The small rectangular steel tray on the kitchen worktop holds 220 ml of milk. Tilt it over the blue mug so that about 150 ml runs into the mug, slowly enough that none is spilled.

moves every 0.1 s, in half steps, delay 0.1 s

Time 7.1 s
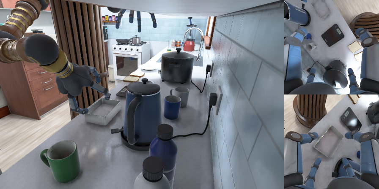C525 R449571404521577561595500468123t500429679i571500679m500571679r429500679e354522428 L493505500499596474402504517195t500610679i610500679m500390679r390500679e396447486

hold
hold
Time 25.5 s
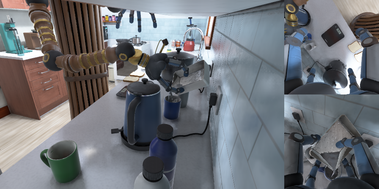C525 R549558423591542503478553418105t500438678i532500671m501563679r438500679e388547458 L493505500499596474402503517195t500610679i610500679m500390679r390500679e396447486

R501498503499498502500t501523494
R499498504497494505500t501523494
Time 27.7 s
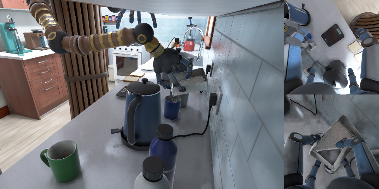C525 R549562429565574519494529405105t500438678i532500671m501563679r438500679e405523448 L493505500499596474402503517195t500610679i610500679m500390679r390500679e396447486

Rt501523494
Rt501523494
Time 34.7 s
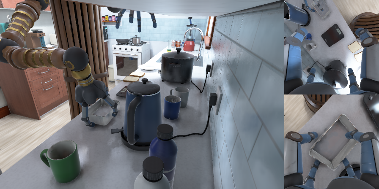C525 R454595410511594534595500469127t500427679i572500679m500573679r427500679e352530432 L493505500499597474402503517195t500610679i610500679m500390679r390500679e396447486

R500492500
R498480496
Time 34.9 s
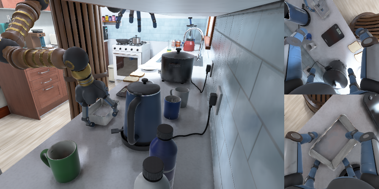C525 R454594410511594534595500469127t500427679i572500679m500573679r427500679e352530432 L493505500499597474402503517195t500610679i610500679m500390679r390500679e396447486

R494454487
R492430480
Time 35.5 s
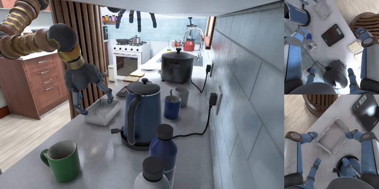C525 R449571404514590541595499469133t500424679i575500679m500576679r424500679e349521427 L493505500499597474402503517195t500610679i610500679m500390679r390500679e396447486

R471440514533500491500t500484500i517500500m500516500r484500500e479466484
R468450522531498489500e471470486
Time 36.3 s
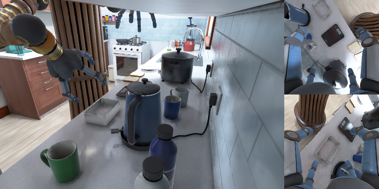C525 R440557412522574563595499468164t500408679i592500679m500591679r408500679e338514424 L493505500499596474402503517195t500610679i610500679m500390679r390500679e396446486

hold
hold
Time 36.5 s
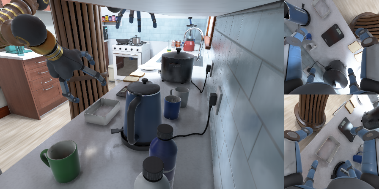C525 R440557412522574563595499469164t500408679i592500679m500591679r408500679e338514424 L493505500499597474402503517195t500610679i610500679m500390679r390500679e396447486

hold
hold
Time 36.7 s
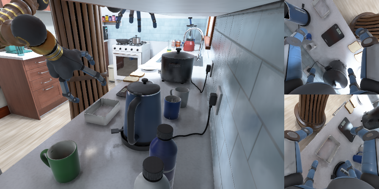C525 R440557412522574563595499469164t500408679i592500679m500591679r408500679e338514424 L493505500499597474402504517195t500610679i610500679m500390679r390500679e396447486

hold
hold
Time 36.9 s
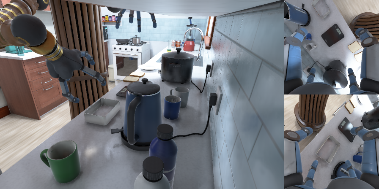C525 R440557412522574563595499469164t500408679i592500679m500591679r408500679e338514424 L493505500499597474402504517195t500610679i610500679m500390679r390500679e396447486

hold
hold
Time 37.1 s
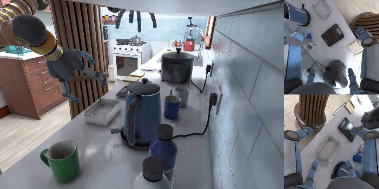C525 R440557412522574563595499469164t500408679i592500679m500591679r408500679e338514424 L493505500499597474402503517195t500610679i610500679m500390679r390500679e396447486

hold
hold
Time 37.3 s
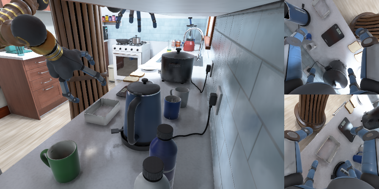C525 R440557412522574563595499469164t500408679i592500679m500591679r408500679e338514424 L493505500499597474402503517195t500610679i610500679m500390679r390500679e396447486

hold
hold
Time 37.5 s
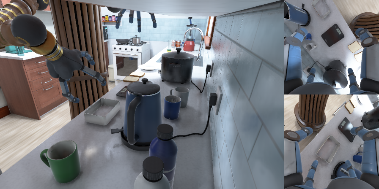C525 R440557412522574563595499469164t500408679i592500679m500591679r408500679e338514424 L493505500499597474402504517195t500610679i610500679m500390679r390500679e396447486

hold
hold
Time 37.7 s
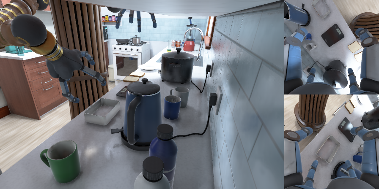C525 R440557412522574563595499469164t500408679i592500679m500591679r408500679e338514424 L493505500499597474402503517195t500610679i610500679m500390679r390500679e396447486

done
